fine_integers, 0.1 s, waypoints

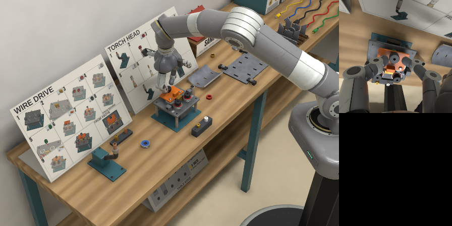R 481 -462 997, -7 -8 -99, -68 -73 10, 29, tips 0 -28 176, 30 124 158, 0 25 178, -30 124 157. Base. Camera 878 988 2221, -20 -71 -68, -96 26 0
48082,-46238,99658,28318,-11167,-562,2880,0,-2753,17572,3034,12381,15751,0,2458,17804,-3034,12364,15750,0,0,0

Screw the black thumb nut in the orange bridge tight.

48096,-46267,99287,30232,-2903,-163,2860,0,-2773,17562,3034,12437,15694,0,2448,17794,-3034,12402,15715,-60,-1,-3
